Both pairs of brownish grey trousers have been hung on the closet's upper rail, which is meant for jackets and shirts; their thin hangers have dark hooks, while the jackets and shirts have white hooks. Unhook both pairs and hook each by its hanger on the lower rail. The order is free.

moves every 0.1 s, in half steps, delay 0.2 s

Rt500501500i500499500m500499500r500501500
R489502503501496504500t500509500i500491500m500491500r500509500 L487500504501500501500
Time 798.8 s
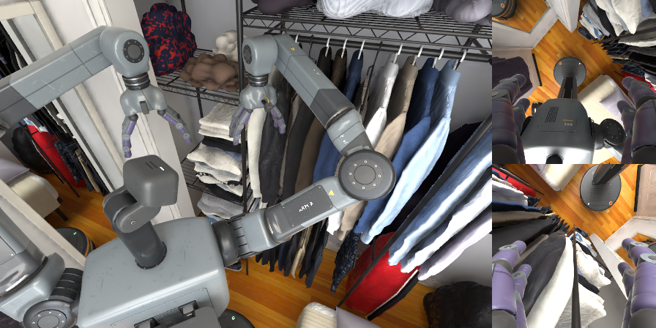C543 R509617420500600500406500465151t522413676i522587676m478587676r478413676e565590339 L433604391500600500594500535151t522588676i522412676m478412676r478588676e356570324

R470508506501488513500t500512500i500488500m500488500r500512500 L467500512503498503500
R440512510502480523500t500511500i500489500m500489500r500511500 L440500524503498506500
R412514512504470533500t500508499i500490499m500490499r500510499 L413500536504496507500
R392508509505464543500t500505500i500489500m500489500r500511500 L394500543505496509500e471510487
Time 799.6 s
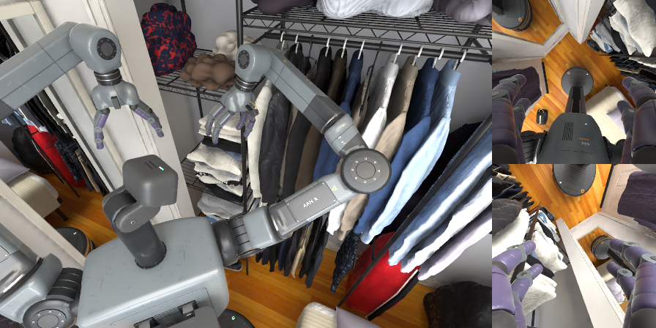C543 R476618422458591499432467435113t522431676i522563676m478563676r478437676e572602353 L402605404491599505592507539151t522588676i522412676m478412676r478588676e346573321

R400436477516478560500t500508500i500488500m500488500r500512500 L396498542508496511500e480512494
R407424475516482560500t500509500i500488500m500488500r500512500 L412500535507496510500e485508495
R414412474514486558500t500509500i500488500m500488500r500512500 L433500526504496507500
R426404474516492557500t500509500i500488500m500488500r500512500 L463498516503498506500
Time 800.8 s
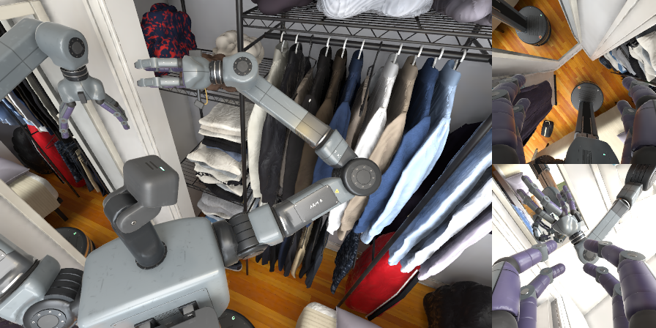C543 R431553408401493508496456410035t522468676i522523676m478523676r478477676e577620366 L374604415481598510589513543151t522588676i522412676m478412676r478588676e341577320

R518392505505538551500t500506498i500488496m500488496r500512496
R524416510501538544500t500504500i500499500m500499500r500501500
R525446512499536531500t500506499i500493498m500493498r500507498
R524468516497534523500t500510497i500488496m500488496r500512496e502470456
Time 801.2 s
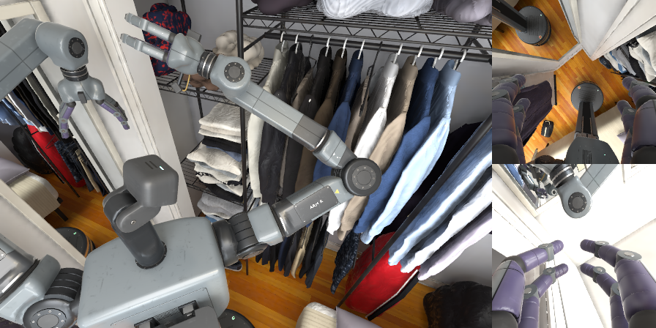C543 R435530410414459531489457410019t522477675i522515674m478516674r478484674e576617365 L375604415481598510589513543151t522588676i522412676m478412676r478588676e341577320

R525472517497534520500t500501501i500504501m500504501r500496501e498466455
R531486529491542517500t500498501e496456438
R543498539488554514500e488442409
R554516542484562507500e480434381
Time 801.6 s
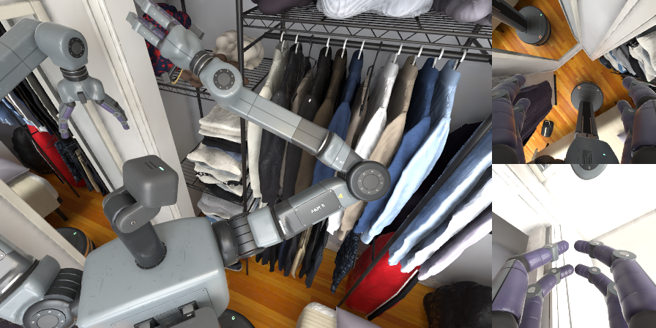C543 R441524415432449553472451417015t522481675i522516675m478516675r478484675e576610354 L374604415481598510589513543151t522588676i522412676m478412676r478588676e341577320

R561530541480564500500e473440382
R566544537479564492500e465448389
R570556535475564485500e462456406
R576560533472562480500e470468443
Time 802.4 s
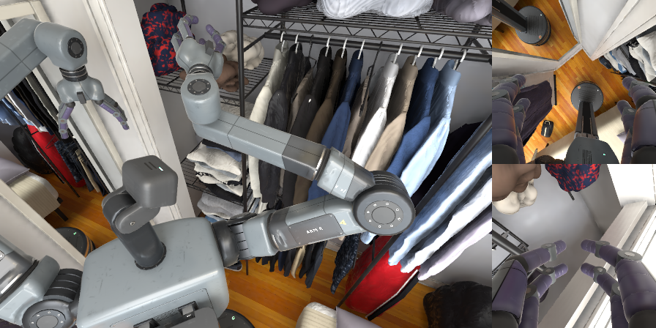C543 R473545431496480598415449487022t522479676i522521676m478521676r478479676e569595327 L374604415481598510589513543151t522588676i522412676m478412676r478588676e341577320

R600560498454546469500e489488494
R605554491451540472500e498498507
R609552487447534476500e503504509
R615552484442526483500e505508487
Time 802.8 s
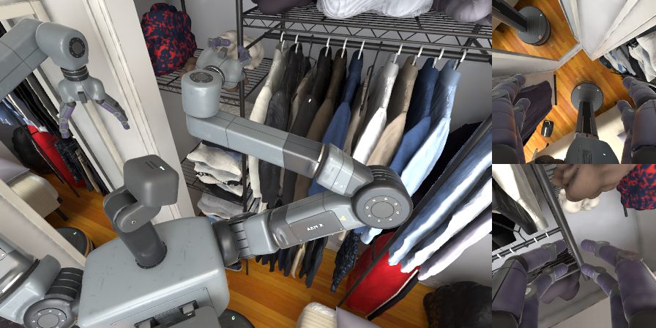C543 R495559432527509596408471528022t522479676i522521676m478521676r478479676e569596330 L374604415481598510589513543151t522588676i522412676m478412676r478588676e341577320

R616550480441518490500e506512477 L503500503
R611546474442508497500e513522482
R605542468446500505500e513528471
R587534469457496510500e509526463
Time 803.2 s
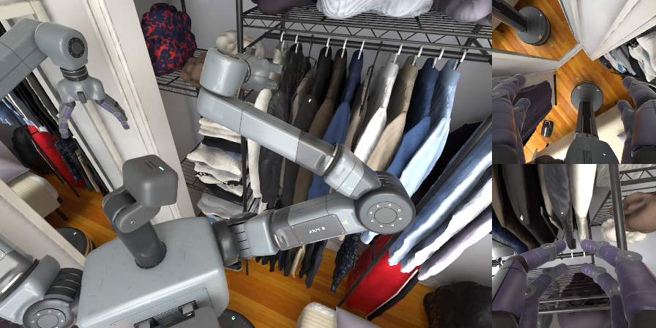C543 R520571427540544581411496546022t522479676i522521676m478521676r478479676e573601327 L374604416481598510589513543151t522588676i522412676m478412676r478588676e341576320

R561524474471494511500e504518463
R534512484483496508500e498506472
hold
R500500500
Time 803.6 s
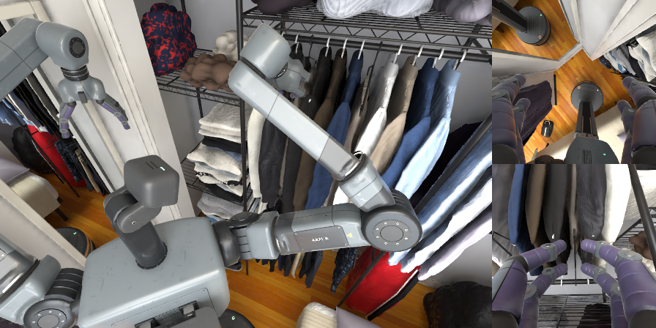C543 R534577422532563570409499542022t522479676i522521676m478521676r478479676e574606321 L375604415481598510589513543151t522588676i522412676m478412676r478588676e341577320

hold
hold
R503506509
R504514524499500501500
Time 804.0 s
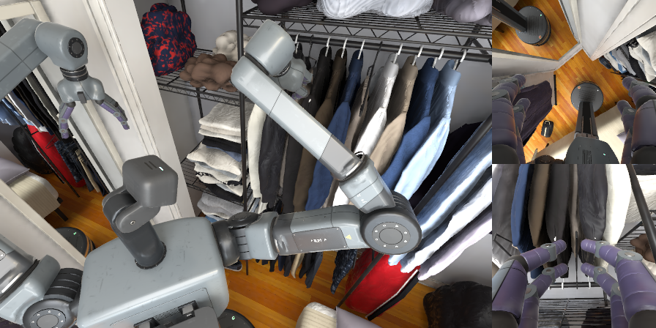C543 R533577422532564570409500542022t522479676i522521676m478521676r478479676e574605320 L374604416481598510589513543151t522588676i522412676m478412676r478588676e341577320

R505520540
R507522548497500500500
R514524555
R523526561499500501500
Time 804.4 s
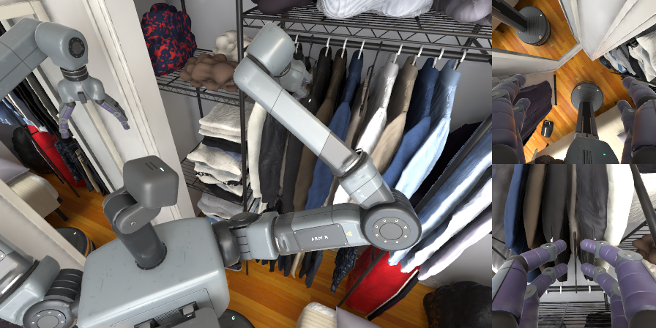C543 R535581429532566568409500542022t522479676i522521676m478521676r478479676e574605324 L375604415481598510589513543151t522588676i522412676m478412676r478588676e341577320

R528528561499500501500
R531524559499500501500e502502520
R527522551
R522520546500500500500
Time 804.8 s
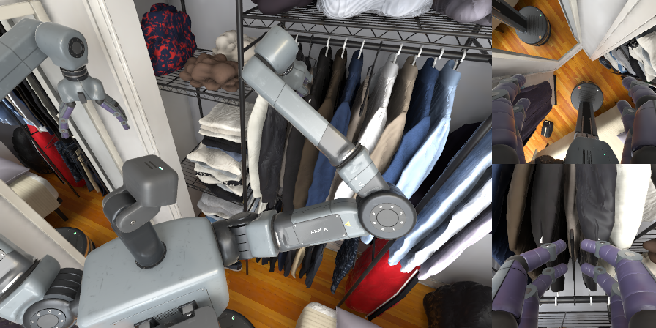C543 R541587443531567567409500542022t522479676i522521676m478521676r478479676e576606329 L375604415481598510589513543151t522588676i522412676m478412676r478588676e341577320

R519518543500500500500
R518518541
R516518543500500500500
R518518541
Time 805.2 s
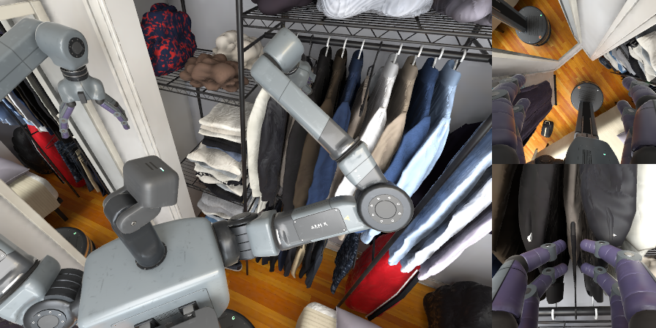C543 R545591452531568567409500542021t522479676i522519676m478521676r478479676e576606333 L374604415481598510589513543151t522588676i522412676m478412676r478588676e341577320

R515516530
R507508516i500504501
hold
R497500500i500502501m500499500r500501500
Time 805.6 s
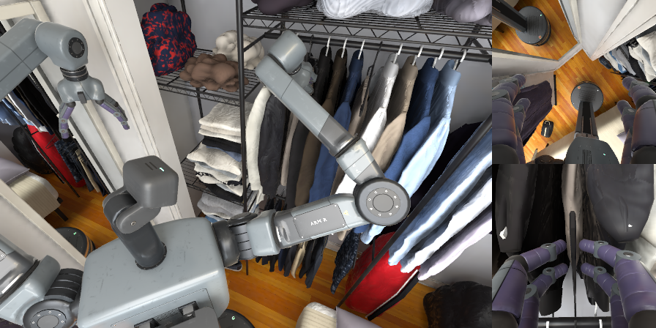C543 R548594458531568566409500542020t522479676i522519675m478520676r478480676e576607336 L375604415481598510589513543151t522588676i522412676m478412676r478588676e341577320

Rt500504500i500496500m500495500r500505500
hold
Rt500504500i500495500m500495500r500505500
Rt500504500i500496500m500495500r500505500
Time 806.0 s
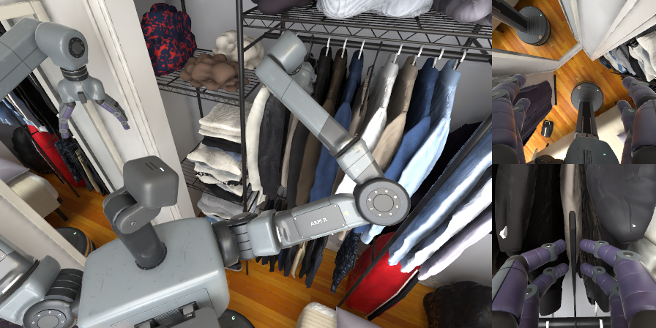C543 R548594458531568567409500542015t522482676i522516676m478517676r478483676e576607336 L375604415481598510589513543151t522588676i522412676m478412676r478588676e341577320

Rt500504500i500496500m500495500r500505500
Rt500504500i500496500m500495500r500505500
Rt500504500i500496500m500495500r500505500
Rt500504500i500501500m500495500r500500499
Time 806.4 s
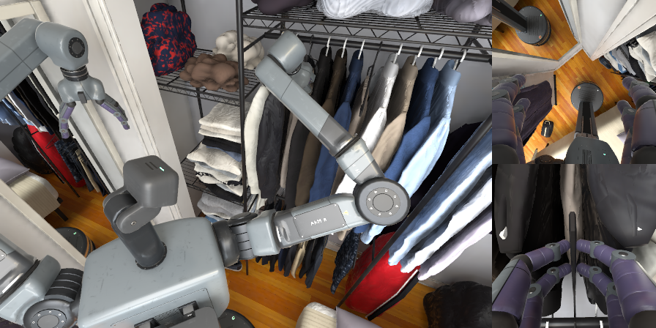C543 R548594458531568567409500542006t522487676i522512676m478512676r478488676e576607336 L375604415481598510589513543151t522588676i522412676m478412676r478588676e341577320

Rt500501500i500498499m500498499r500503499
Rt500509496i500485493m500485493r500516493
Rt500517491i500472486m500473485r500528486
Rt500522488i500467481m500467480r500534480
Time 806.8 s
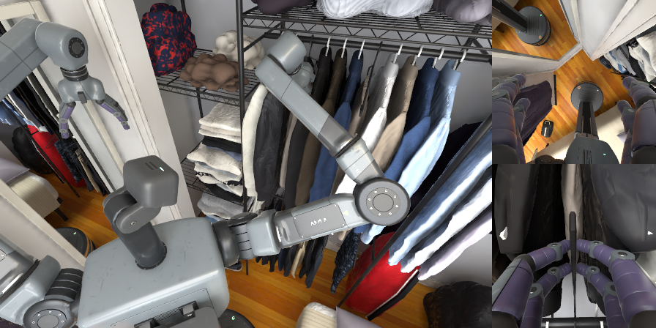C543 R548594458531568567409500542003t522488676i522511675m478510676r478489676e576607336 L375604415481598510589513543151t522588676i522412676m478412676r478588676e341577320

hold
Rm500469482
Ri500470482r500532481
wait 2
R500496500501500499500
R500492500506500497500
R500486503510500496500
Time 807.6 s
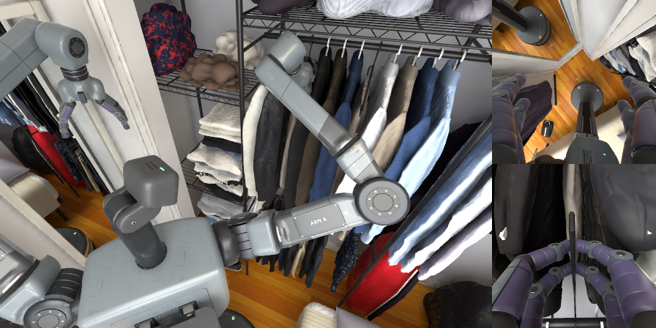C543 R548594458531568567409500542000t522490675i522509675m478508675r478490675e576607336 L375604415481598510589513543151t522588676i522412676m478412676r478588676e341577320

R503480506511500495500
R504474510509500495500
R505468511509500495500
R505468514
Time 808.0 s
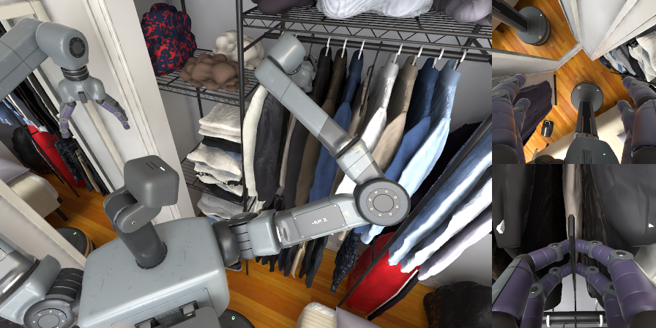C543 R549591460533564569409500542000t522490674i522509674m478508676r478490675e576606336 L375604416481598510589513543151t522588676i522412676m478412676r478588676e341577320

R507474516504500499500 L497500497
R505480511
hold
hold
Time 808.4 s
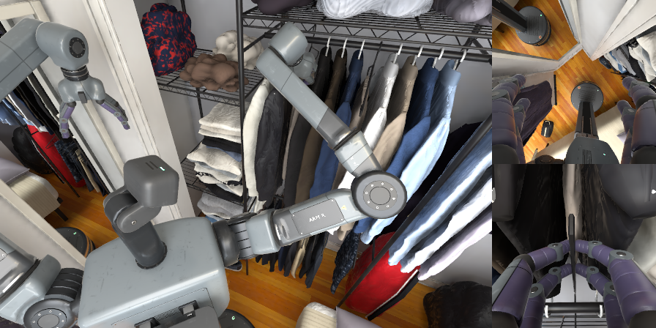C543 R550586463533564570409500543000t522490674i522509674m478508676r478490675e575603339 L375604416481598510589513543151t522588676i522412676m478412676r478588676e341577320

hold
hold
R497496497506500497500
R499496501i500470483m500468480
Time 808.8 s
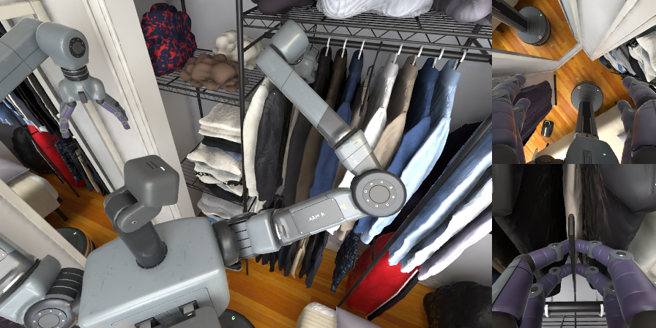C543 R551586463533564570409500542000t522490674i522509674m478508676r478490675e575603339 L375604415481598510589513543151t522588676i522412676m478412676r478588676e341577320

R504498510504500499500
R508506517500500500500
R507518516499500501500e498496507
R503528509497500503500
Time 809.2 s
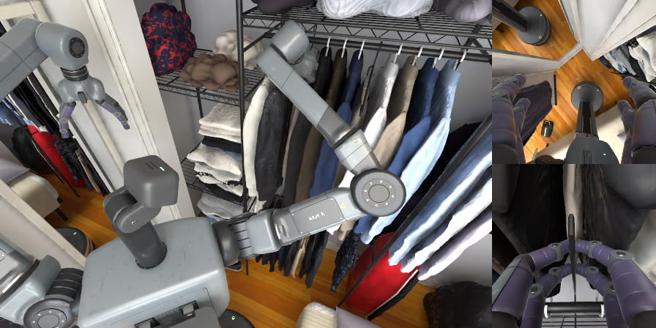C543 R552587466533564569409500543000t522490674i522509674m478508675r478490675e574603340 L375604415481598510589513543151t522588676i522412676m478412676r478588676e341577320

R499532499497500500500
R493538493497500500500i500471484
R489538488496500501500
R488536484496500501500
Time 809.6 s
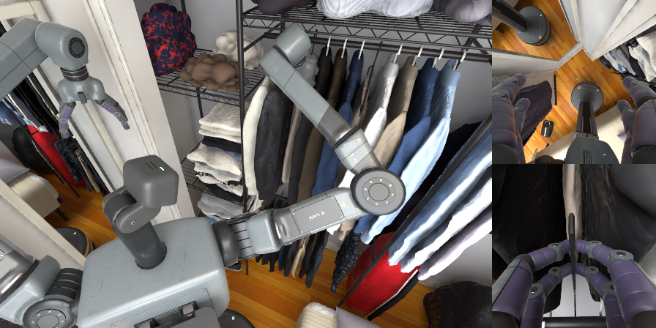C543 R552593465531568566409500542000t522490674i522508674m478508675r478490675e575605340 L375604415481598510589513543151t522588676i522412676m478412676r478588676e341576320

R485522476
R481516471500500500500
R480508464
R478504460
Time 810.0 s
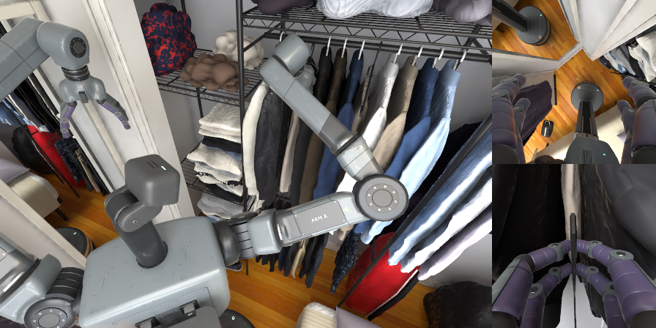C543 R550600461529571564409499542000t522490674i522509674m478508675r478490675e577608338 L375604416481598510589513543151t522588676i522412676m478412676r478588676e341577320

R478500457503500497500
R478498454504500496500
R478498451e498502469
R477500447
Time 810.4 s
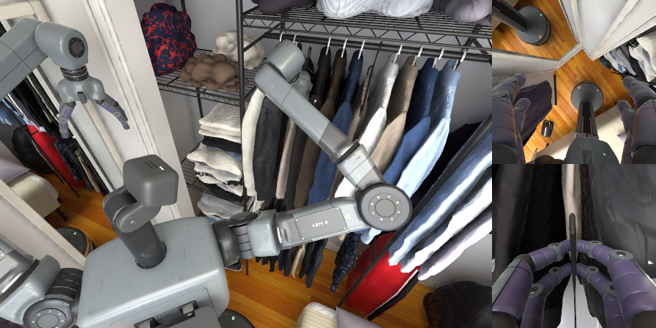C543 R545601452529571564409500542000t522490674i522509674m478508675r478490675e578610333 L374604415481598510589513543151t522588676i522412676m478412676r478588676e341577320

R472498439504502499500
R462496428
R451494420501504499500
R440494414500510500500e484480474
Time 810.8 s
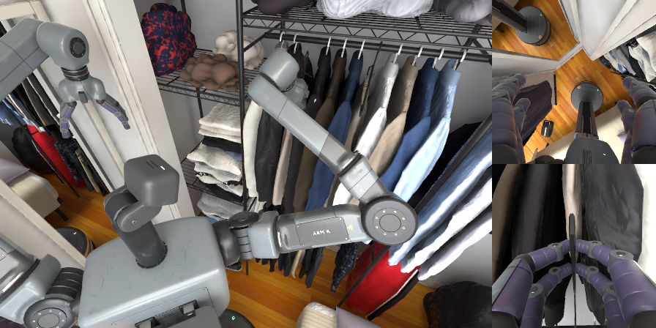C543 R539601440530570565410499543000t522490674i522509674m478508675r478490675e578612326 L375604416481598510589513543151t522588676i522412676m478412676r478588676e341577320

R431492414499516501500e475462477
R424494418499518501500e471452478
R421498421500518500500e464446477
R420502422500518500500e457444472
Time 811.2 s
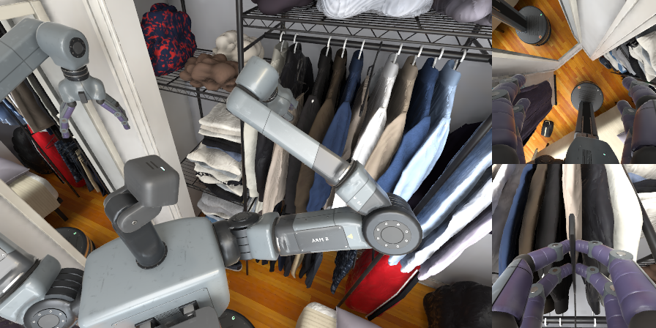C543 R525601421536571560415499552000t522490674i522509674m478508675r478490675e574606320 L375604415481598510589513543151t522588676i522412676m478412676r478588676e341577320

R417510425500518500500e448440469
R412518432500520500500e452440491
R409528443501522501500e457440527
R407538458501522501500e458438554
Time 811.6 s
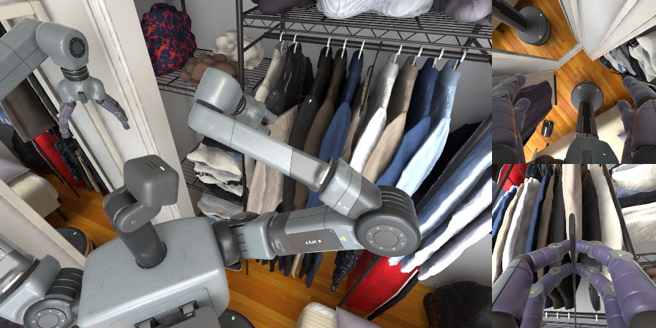C543 R508604405545571554423500564000t522490674i522509674m478508675r478491675e564593315 L375604415481598510589513543151t522588676i522412676m478412676r478588676e341577320

R413554476499522501500e456438570
R421570490497522503500e453442581
R428580500498520504500e453452590
R433586503498520504500e453460595
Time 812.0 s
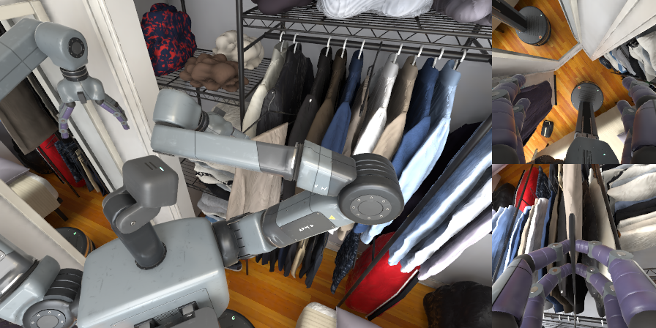C543 R489615398553572545436499576000t522490674i522509674m478508675r478490675e554580328 L374604415481598510589513543151t522588676i522412676m478412676r478588676e341577320

R440588504498518504500e444464587
R445586506500518503500e442470581
R450582506499518501500e440474577
R455580508499516501500e446488588
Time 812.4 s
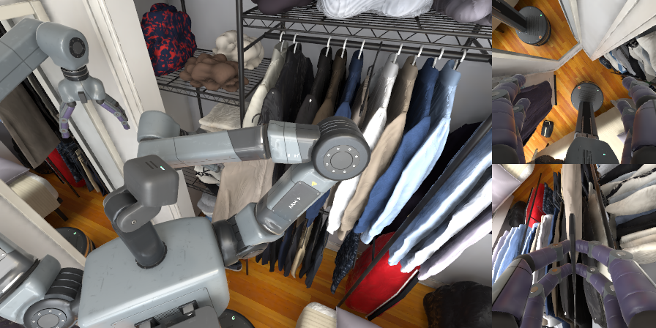C543 R476635399556574536447498585000t522490674i522509674m478508675r478490675e543572347 L375604415481598510589513543151t522588676i522412676m478412676r478588676e341577320

R459578509499516501500e454502605
R467578512500520500500e455516615
R471578514500522500500e458528615
R476580515500526500500e461542615
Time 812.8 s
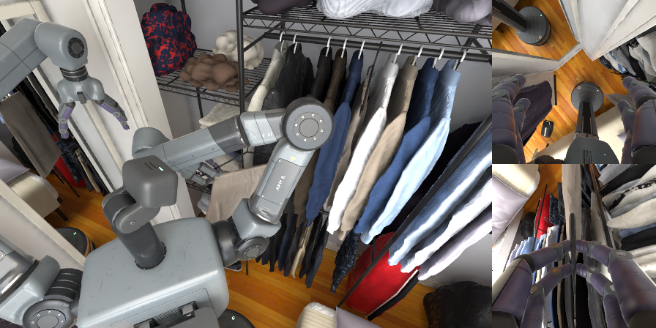C543 R468652401560575527459499591000t522490674i522509674m478508675r478490675e531572369 L374604415481598510589513543151t522588676i522412676m478412676r478588676e341577320

R480584517501530499500e460552611
R486584517501532499500i501472485m501467480e467558598
R493580518501534499500e474556577
R500574520500534497500e479546559
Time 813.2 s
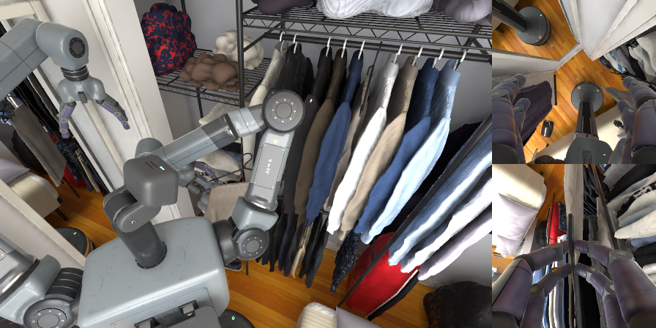C543 R464670404564576514480498598000t522490674i522509674m478508675r478490675e523582392 L374604416481598510589513543151t522588676i522412676m478412676r478588676e341577320

R507570521500532497500e485540545
R514566520502532496500e498550547
R519564520502532496500e510556543
R525560520502534496500
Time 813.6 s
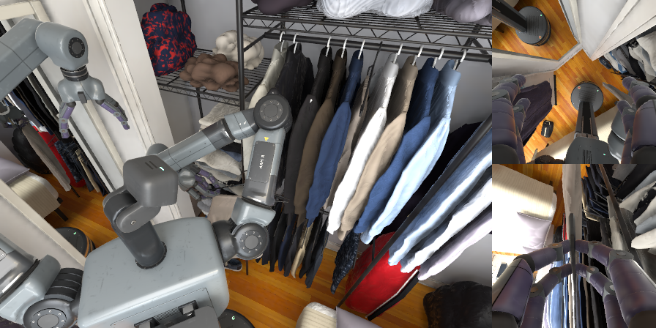C543 R465687408566575497506499600000t522490674i522509674m478508675r478490675e521593403 L374604415481598510589513543151t522588676i522412676m478412676r478588676e341577320

R528558520502534496500
R531556518500532497500
R535554516499532496500
R539548515499530496500
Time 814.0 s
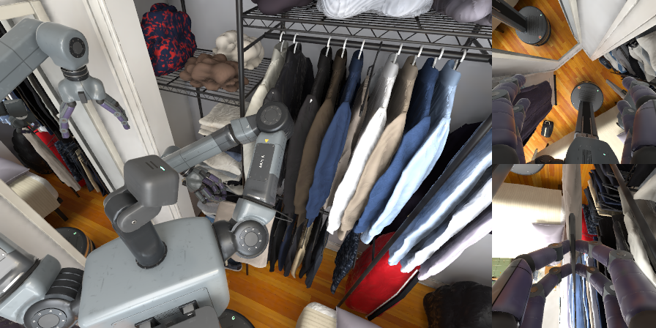C543 R471701412564575480531499595000t522490674i522509674m478508675r478490675e524601408 L375604416481598510589513543151t522588676i522412676m478412676r478588676e341577320

R541546514499528496500e528534509
R537538512500524494500e527530508
R534532509499520496500e510510502
R525522506500516497500e503498497
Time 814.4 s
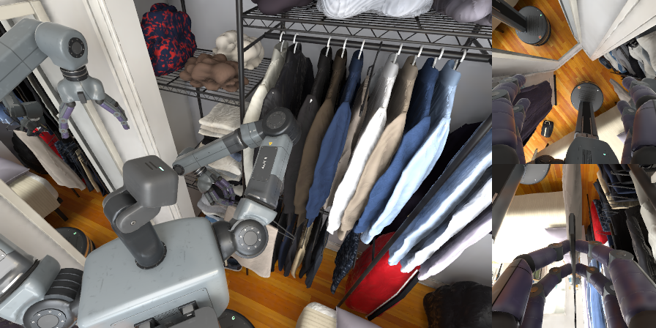C543 R479711415559574466551498586000t522490674i522509674m478508675r478490675e530608410 L375604415481598510589513543151t522588676i522412676m478412676r478588676e341577320

R517514503500512497500e503502500
R507506499e500504503
R503500497499502496500e494502503
Re491500503
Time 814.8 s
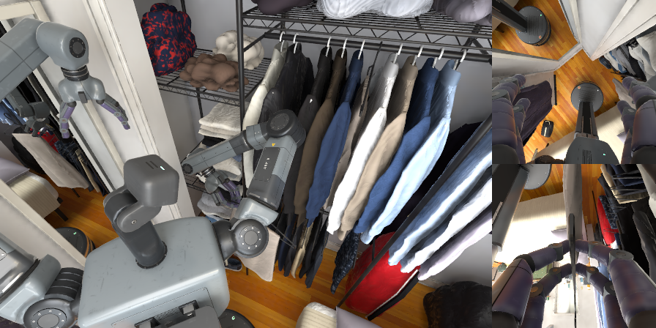C543 R484715416555574461559498581000t522490674i522509674m478508675r478490675e532609409 L375604415481598510589513543151t522588676i522412676m478412676r478588676e341576320

R500496500497500497500t499520490i501472485m501467479r501533481
R499496501494500497500
hold
hold
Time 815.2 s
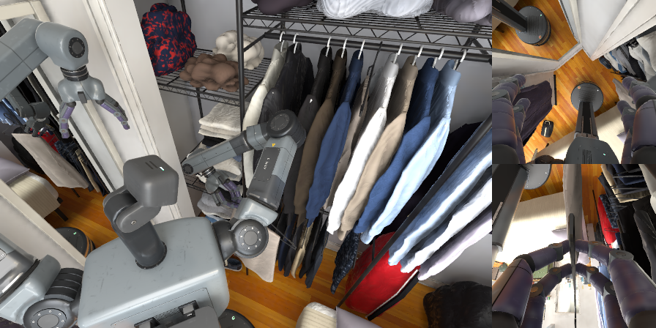C543 R484715416556573460559499581000t522490674i522509674m478508675r478490676e532609409 L375604415481598510589513543151t522588676i522412676m478412676r478588676e341577320

R500498497497500497500
hold
R499496499497500497500
R500496497
hold
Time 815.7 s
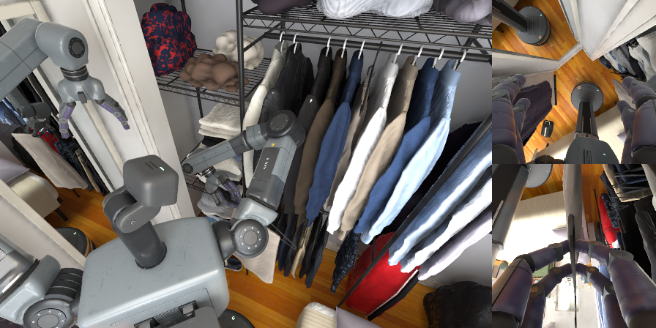C543 R484715416556572460559500581000t522490674i522509674m478508675r478491676e532609409 L375604415481598510589513543151t522588676i522412676m478412676r478588676e341577320

hold
hold
R500504500 L499506499
R500516500e496514501 L499518499e501516499
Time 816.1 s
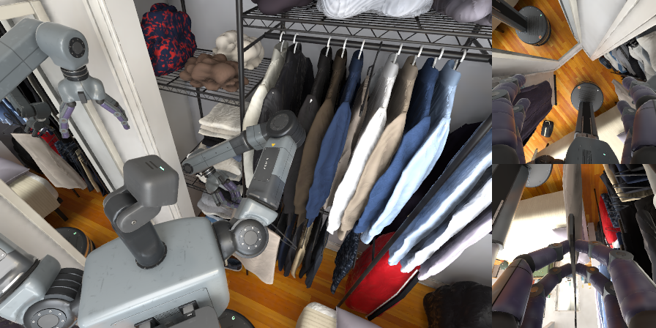C543 R484715415556572459559500581000t522490674i522509674m478508675r478491676e532609409 L375604415481598510589513543151t522588676i522412676m478412676r478588676e341577320

R499530499e496530498 L500534500e501534499
R497542500e496542501 L500546500e500544500
R499548501e494544503 L500550500e496544498
R500546500e494542503 L499548499e496544498
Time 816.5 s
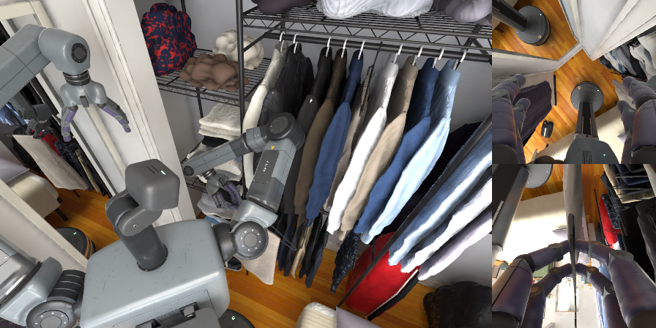C543 R484721415556573459559500581000t522490674i522509674m478508675r478491676e532615409 L375610415481598510589513543151t522588676i522412676m478412676r478588676e341583320

R500542500e496540501 L500544497e499542499
R499536499e497538500 L500540497e500542500
R499536499e497538500 L500538497e500542500
R499538499e497538500 L499540499e500542500
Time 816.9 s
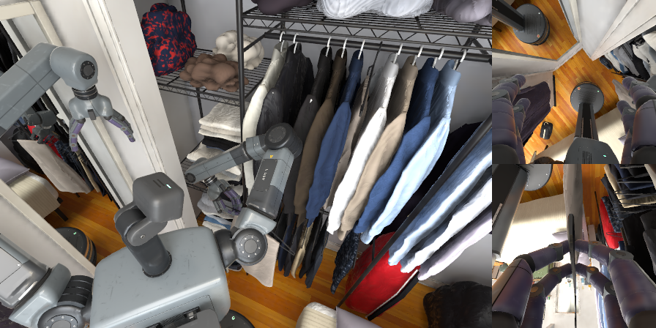C543 R484732415556572459559500581000t522490674i522509674m478508675r478491676e531625410 L375621416481598510589513543151t522588676i522412676m478412676r478588676e340592320

R500540500e496540501 L499542499e500542500
R500536500e497538500 L500538500e500540500
R499524501e502534496 L500526500e506536500
Re500518497 Le506520500
